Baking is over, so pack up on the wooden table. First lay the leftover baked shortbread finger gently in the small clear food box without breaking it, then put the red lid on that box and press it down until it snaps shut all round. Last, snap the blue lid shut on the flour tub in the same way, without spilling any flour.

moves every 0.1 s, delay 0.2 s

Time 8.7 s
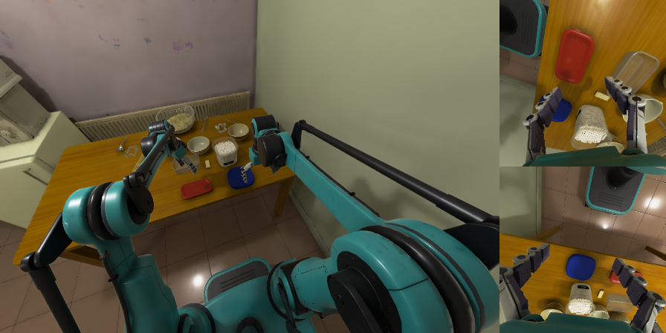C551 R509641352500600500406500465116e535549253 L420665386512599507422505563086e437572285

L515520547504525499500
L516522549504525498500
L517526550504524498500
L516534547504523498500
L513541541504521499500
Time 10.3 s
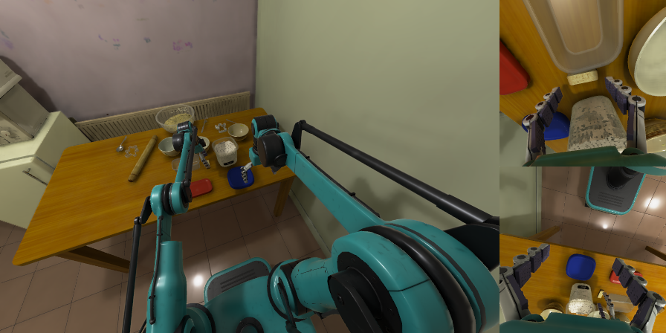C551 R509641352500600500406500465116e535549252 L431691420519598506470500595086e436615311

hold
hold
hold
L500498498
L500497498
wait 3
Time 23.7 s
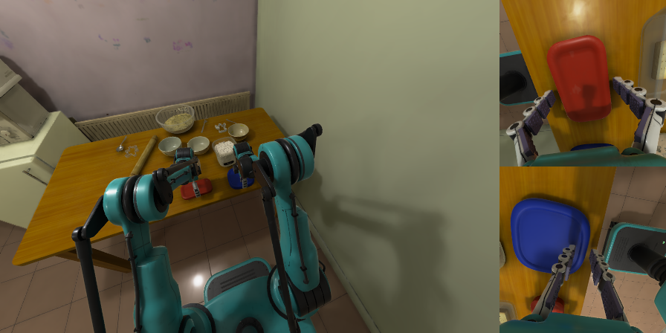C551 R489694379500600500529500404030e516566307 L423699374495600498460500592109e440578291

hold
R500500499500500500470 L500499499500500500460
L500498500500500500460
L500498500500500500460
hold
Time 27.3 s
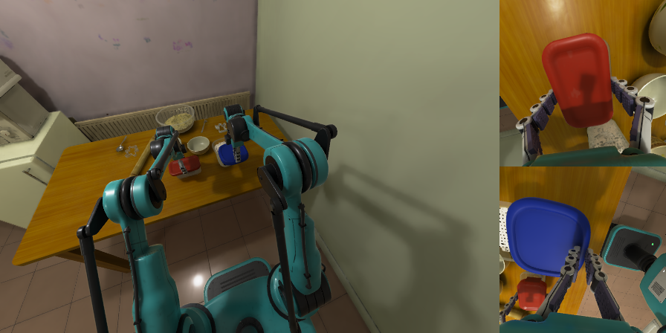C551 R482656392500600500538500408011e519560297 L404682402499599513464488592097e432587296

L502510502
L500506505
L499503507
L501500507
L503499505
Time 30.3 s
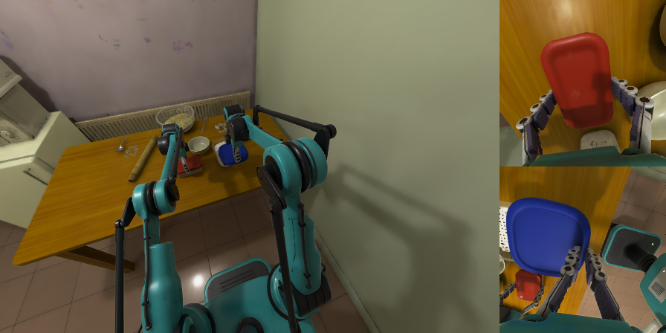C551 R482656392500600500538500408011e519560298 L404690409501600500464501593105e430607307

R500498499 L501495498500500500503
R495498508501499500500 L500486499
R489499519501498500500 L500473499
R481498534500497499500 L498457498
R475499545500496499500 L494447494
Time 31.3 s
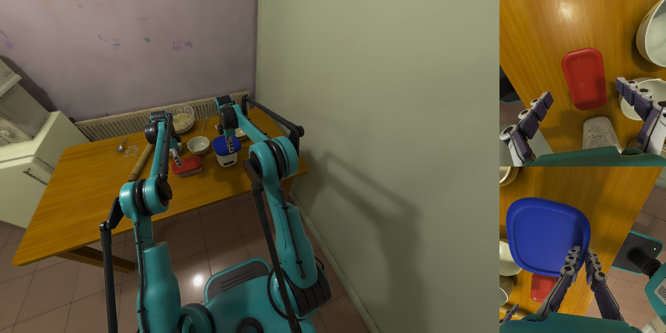C551 R470658413502600499545498410011e510576316 L397669402501600500464501593116e428595300

R498511504 L469496474
R500507501 L482498484
R500504499500500500514
hold
hold
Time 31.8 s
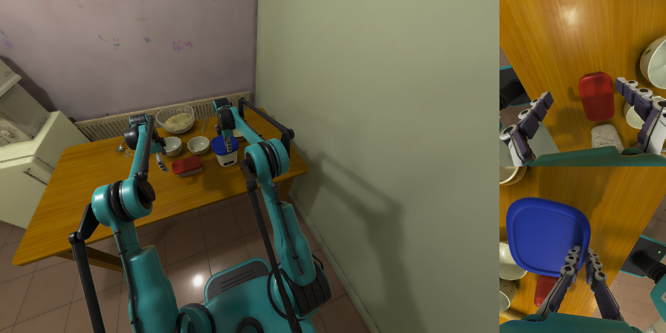C551 R468663416502600500545500411011e509580319 L386668393501600500464501593116e424588295

R501499499 L500498499
R500498500
R499492504501500501500
R496487510502500501475
R490487520504500502500
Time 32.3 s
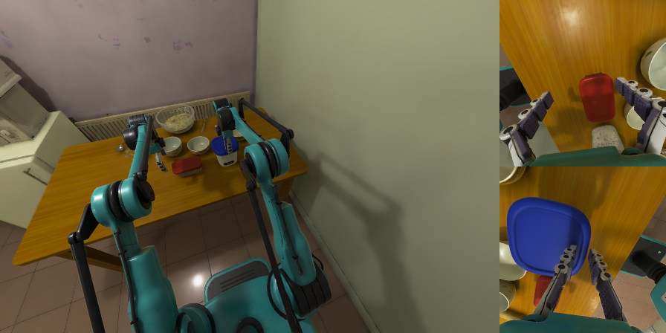C551 R468663417502600500545500411025e508580319 L385668393501600499464501593116e424588295

R485491530505500503500
R481496538506500503500
R481499539506500503500
R485505530505500503500
R491511518504500503500
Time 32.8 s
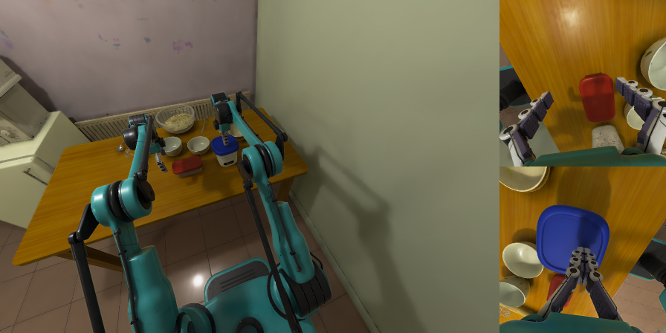C551 R462660429498600506545506411000e505590326 L385668393501600499464501593116e424588294

R496513508
R499512502
R500510500
R500509499
R500512500
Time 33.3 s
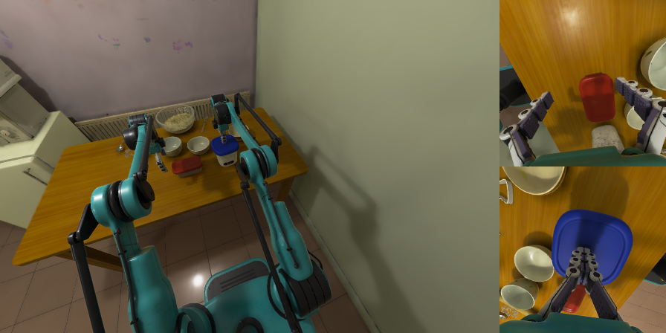C551 R460664434496599510545510411000e504594329 L385668393501600500464501593116e424588295

R500514500
hold
hold
hold
hold
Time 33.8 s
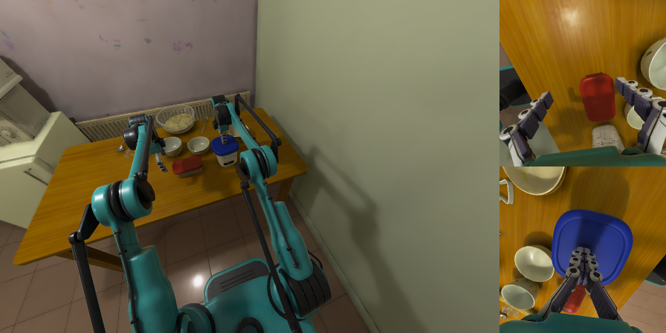C551 R460664435496599510545511411000e504595330 L385668394501600500464501593116e424589296

hold
hold
L501500502
hold
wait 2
R500503500
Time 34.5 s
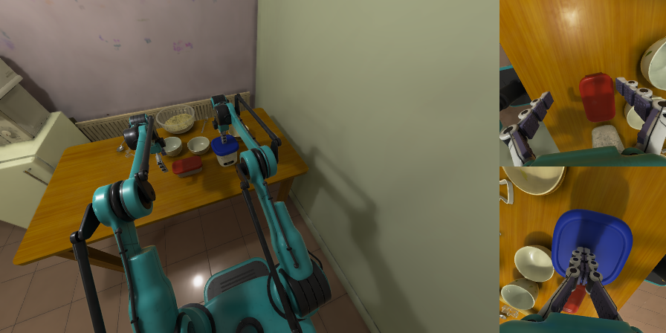C551 R460664435496599510545511411000e504595330 L385668394501600500464501593116e424589296

R500492500500500500540
R500475498500500500540
R502458495500500500540
R506450485500500500540
R509455478500500500540
R511469475500500500540
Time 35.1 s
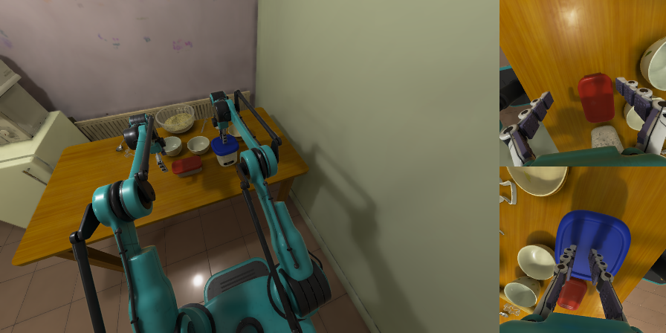C551 R460657433496599509545510411048e505592327 L385668393501600499464501593116e424589294

R510482476500500500540
R507491483500500500527
R504496490
hold
hold
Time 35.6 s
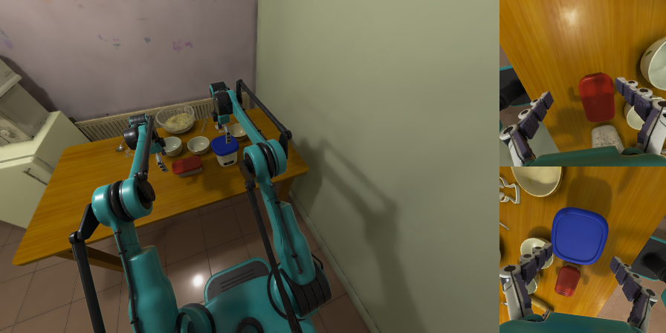C551 R463647425496599510545511411116e508580319 L385668394501600499464501593116e424589295

hold
hold
hold
hold
hold
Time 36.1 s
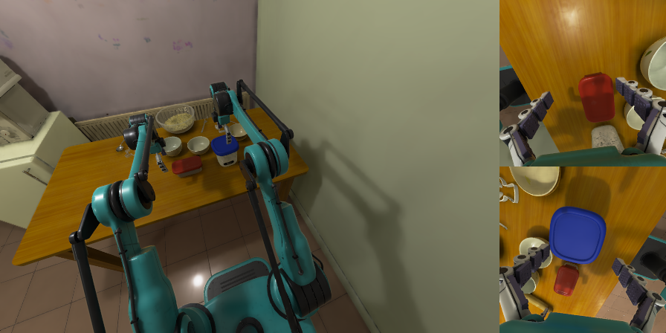C551 R464647424496599509545510411116e508580319 L385668394501600499464501593116e424589295

hold
hold
hold
hold
hold
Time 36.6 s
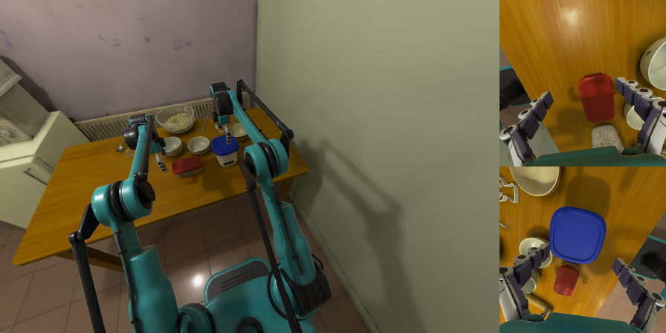C551 R464647424496599509545510411116e508580319 L385668394501600499464501593116e424589295

done
